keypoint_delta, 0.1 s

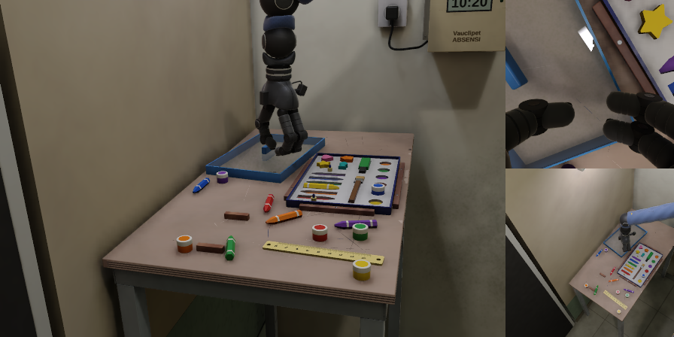R 43 381 1241, -4 100 3, 55 5 -83, 29, tips 0 -26 159, 15 25 160, -15 25 161. Base. Camera 437, -2 32 95, 100 5 0

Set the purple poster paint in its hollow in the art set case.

R452500479492498506502502502t500499500i500499500m500500500
